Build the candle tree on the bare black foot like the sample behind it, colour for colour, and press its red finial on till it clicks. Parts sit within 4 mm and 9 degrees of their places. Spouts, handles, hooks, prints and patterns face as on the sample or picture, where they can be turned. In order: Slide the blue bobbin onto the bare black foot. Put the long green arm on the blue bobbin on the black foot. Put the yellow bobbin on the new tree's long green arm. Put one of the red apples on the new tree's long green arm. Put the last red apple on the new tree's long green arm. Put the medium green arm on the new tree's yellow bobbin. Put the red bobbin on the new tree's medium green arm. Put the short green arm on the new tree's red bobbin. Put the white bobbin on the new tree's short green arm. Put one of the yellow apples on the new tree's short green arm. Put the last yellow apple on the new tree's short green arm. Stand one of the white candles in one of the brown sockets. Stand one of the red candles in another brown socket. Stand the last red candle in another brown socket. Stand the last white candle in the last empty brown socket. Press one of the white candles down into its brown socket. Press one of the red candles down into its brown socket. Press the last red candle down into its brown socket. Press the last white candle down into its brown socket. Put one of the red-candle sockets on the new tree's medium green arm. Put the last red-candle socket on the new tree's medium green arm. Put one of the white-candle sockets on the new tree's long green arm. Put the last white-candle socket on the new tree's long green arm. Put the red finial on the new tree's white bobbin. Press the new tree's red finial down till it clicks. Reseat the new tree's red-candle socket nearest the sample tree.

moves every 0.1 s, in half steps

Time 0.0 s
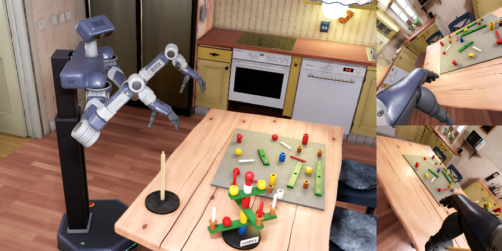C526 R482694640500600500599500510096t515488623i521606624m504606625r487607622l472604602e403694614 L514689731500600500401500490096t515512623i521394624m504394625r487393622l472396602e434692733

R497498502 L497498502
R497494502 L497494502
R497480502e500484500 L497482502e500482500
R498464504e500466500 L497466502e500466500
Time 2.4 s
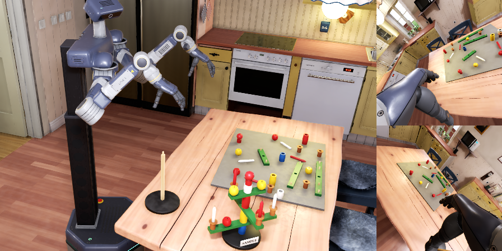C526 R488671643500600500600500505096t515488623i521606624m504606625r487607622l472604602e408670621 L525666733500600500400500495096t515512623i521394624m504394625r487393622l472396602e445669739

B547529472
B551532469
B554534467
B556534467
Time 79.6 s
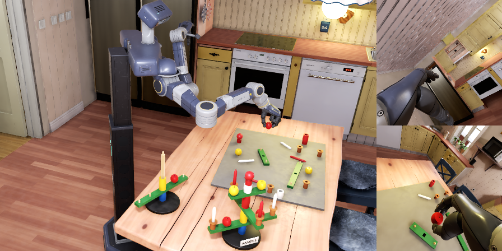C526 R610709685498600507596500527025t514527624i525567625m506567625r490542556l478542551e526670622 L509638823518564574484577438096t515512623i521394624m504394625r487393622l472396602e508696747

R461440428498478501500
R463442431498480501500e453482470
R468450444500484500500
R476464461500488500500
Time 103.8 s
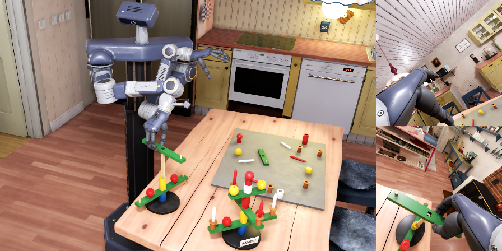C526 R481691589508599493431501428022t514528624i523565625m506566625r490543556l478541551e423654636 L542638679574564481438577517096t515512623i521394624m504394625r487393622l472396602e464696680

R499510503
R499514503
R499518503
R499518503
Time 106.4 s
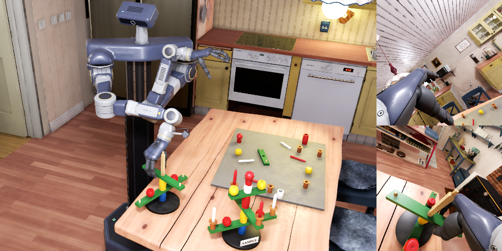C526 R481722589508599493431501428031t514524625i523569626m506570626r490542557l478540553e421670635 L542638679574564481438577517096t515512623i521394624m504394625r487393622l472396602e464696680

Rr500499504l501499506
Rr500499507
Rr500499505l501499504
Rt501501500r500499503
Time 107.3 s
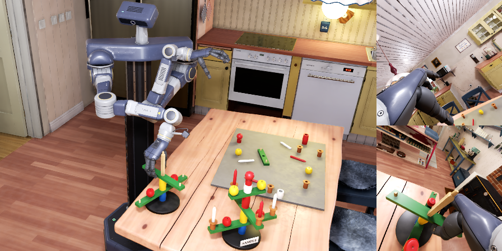C526 R481722589508599493431501428030t515524625i523569626m506570626r490540566l479539559e421670635 L542638679574564481438577517096t515512623i523395624m505394625r487435615l474421609e464696680

Lr502525452l505540452
Lr501504474l502513464
Ll500500483
Lr500500498
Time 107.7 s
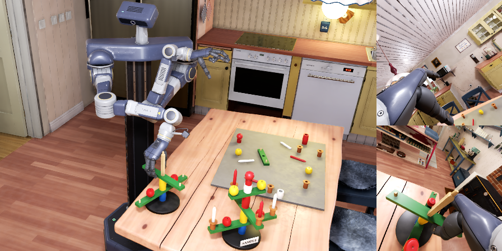C526 R481722589508599493431501428030t515524625i523569626m506570626r490540566l479539559e421670635 L542638679574564481438577517096t515512623i523394624m506394625r490460568l478462563e464696680

R498488504t500492500i500508500m500507500 L511506503499498503500t500492501i501511501m500508500r500500498l500499497
R496466505m500508500 L529518498499494505500t500488501i501515501m500512500
R494448506500498500500 L552532497496488509500t500488501i500513500m500512500
R490438506499496498500 L572546496494484513500t500488500i500511500m500512500
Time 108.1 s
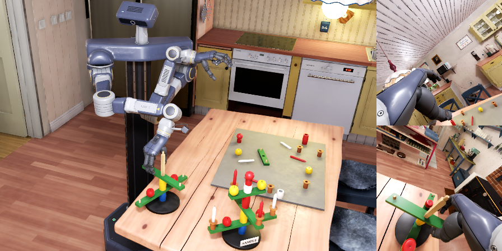C526 R481716590508599493431501428045t515517625i523577626m506577626r490540566l479539559e420667635 L548643678572567484434574513079t515501624i524409625m506405625r490460566l478461560e468698678

R471434510498490497500 L583554498492480517500t500487500i500512500m500512500l501500500
R445432517493480492500e412472483 L587556501490480515500t500488500i500512500m500512500
R423434523491474489500e381472488 L585556502488480514500t500489500i500505500m500511500
R412440525493470488500 L583558506486478516500t500496500i500504500m500505500
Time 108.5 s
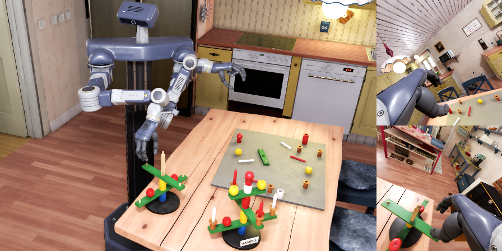C526 R471701593515598490441500419046t515516625i523577626m506578626r490540566l479539559e402661632 L567656678565575489424565497051t515487624i524422625m506420625r490460566l479461560e480703676

R411446524493468488500 L584558507488478514500t500497500m500504500
R415450521493468485500 L588558510487478513500e545512501
R416454523493468485500 L589560511484476512500t501486498i499507499m500508498r500500498l500500498e540510501
R417456525496468486500 L587562515481476511500t500496500i500502500m500502500r500499500l500500499
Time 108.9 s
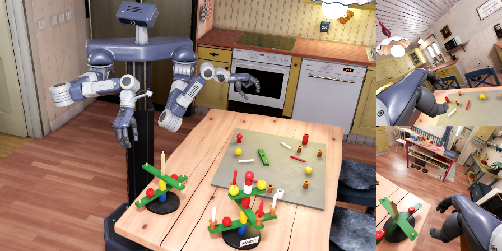C526 R452690597527596489463500407046t515516625i523577626m506578626r490540566l479539559e372661638 L586669679558581492420555476041t515481624i524425625m506425625r490460566l479461559e490705675

R416458523496468486500 L585562521481476511500t500501500i500499500m500499500r500500501l500500501
R416458520497468483500e397536572 L585560523482476509500r500500501l500500501
R415458519498468485500e405540579 L585560523481476507500
R415460521498468485500e424546579 L582562527478474506500i500499500
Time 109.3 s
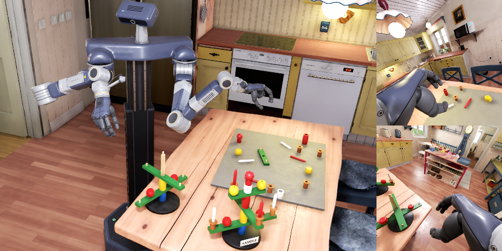C526 R433681602540591495487500401046t515516625i523577626m506578626r490540566l479539559e349668654 L604683683554584491423544455043t515482624i524424625m506424625r490460566l479461560e500706674

R416462520500468484500e441550576 L581562530478474506500
R418462519500466484500 L583560532479474504500
R420464518501468486500 L581562537478472502500
R423466519502470487500 L578564539479472501500
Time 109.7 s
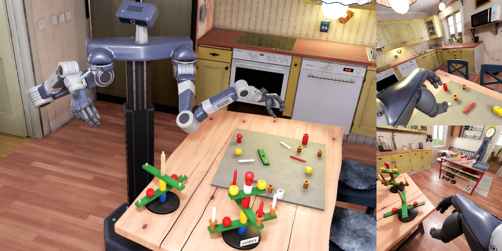C526 R415672607551586506511500401046t515516625i523577626m506578626r490540566l479539559e339678669 L622697690553584488433532433043t515482624i524424625m506424625r490460566l478461560e512706675

R435472516503474489500 L576562540478472499500
R453480512502480492500 L576562545477472497500
R474488507501488495500 L573560547479472496500e556494511
R491496505 L572560550478472495500e558492514
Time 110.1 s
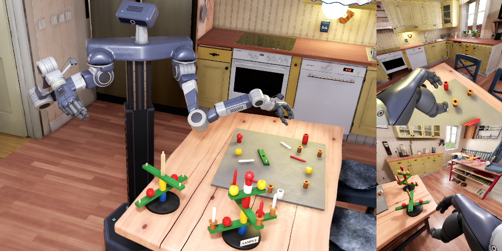C526 R405668609556582515526499404046t515516625i523577626m506578626r490540566l479539559e337682673 L639711699556582486450520416043t515482624i524424625m506424625r490460566l478461560e524705677

L571560551480472494500
L568560554480472494500
L564558555480472491500
R499498503 L559554555482472490500
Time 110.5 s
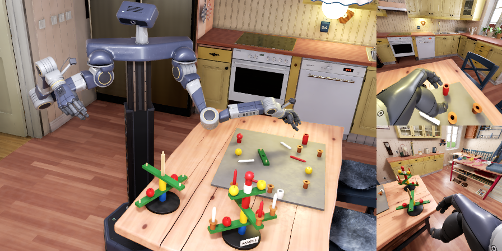C526 R405667610556582515527500404046t515516625i523577626m506578626r490540566l479539559e337682673 L655724711563576487470508405043t515482624i524424625m506424625r490460566l478461560e538704683

L550546547485476490500
L535534535489482493500
L520518521493490497500
L506504510
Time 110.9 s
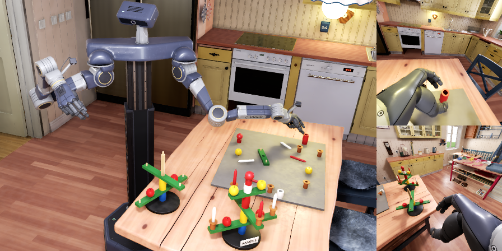C526 R405667610556582515527500404046t515516625i523577626m506578626r490540566l479539559e337682673 L664732718568572489484501401043t515482624i524424625m506424625r490460566l478461560e546704690

hold
hold
hold
L498500501
L497500499
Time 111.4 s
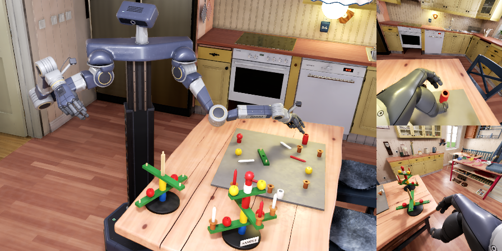C526 R405667610556582515527500404046t515516625i523577626m506578626r490540566l479539559e337682673 L664732719568572489484500401043t515482624i524424625m506424625r490460566l478461560e547703690

L496498500
hold
L498498501
hold
L499500503
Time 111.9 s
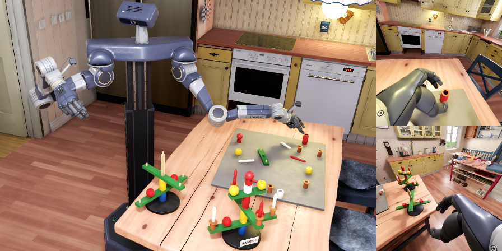C526 R405667610556582515527500404046t515516625i523577626m506578626r490540566l479539559e337682673 L663732718568572489484500401043t515482624i524424625m506424625r490460566l478461560e546704690

L507512512499500498500
L515526521
L519536519
L519538512
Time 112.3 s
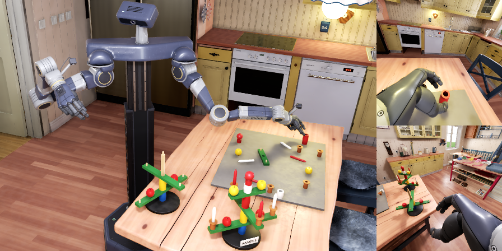C526 R404667610556582515527500404046t515516625i523577626m506578626r490540566l479539559e337682673 L666737721569572489484500401043t515482624i524424625m506424625r490460566l478461560e549705693

L516536507
L511534503
L510530501
L509524499
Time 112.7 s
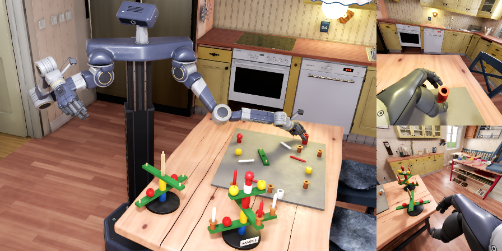C526 R405667610556582515527500404046t515516625i523577626m506578626r490540566l479539559e337682673 L670745721569572489484500401043t515482624i524424625m506424625r490460566l478461560e552705698

L505514501
hold
hold
hold
Lt500493500i500507500m500507500
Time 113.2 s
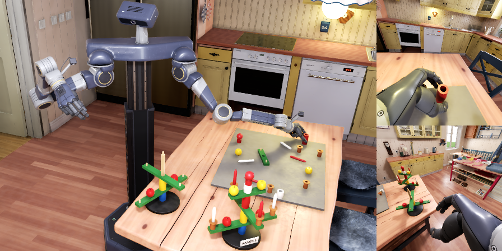C526 R405667610556582515527500404046t515516625i523577626m506578626r490540566l479539559e337682673 L671747721569572489484500401043t515482624i524424625m506424625r490460566l478461560e553705699

Lt500488500i500512500m500511500
Lt500489500i500512500m500511500
Lt500498500i500501500m500501500
Lt501492498i499502499m500502499r500500498l500500498
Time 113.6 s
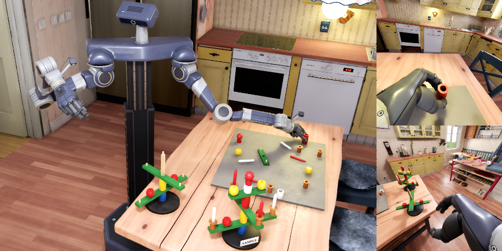C526 R405667610556582515527500404046t515516625i523577626m506578626r490540566l479539559e337682673 L671747721569572489484500401026t515474625i524433626m506433625r490460566l478461560e553705699

Lt501484495i499506498m500505497r500500497l501500497
Lt501482494i499509497m500508496r500500497
Lt501482495i499511497m500510497r500500497l501499497
Lt501484495r500500497
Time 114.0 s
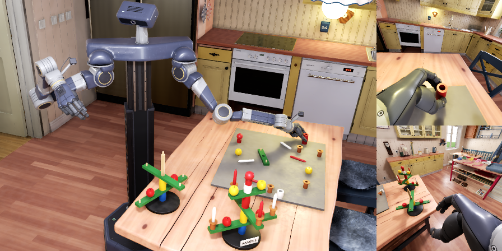C526 R405667610556582515527500404046t515516625i523577626m506578626r490540566l479539559e337682673 L671747721569572489484500401023t515471623i524433625m506433624r490460563l479461556e553705699

Lr500500497l500500498
Lt502483495i499509498r500500497l500500498
L497488499t501488497i499506499m500506498l500500498e497492488
L493468497500504500500r500499497l500499498
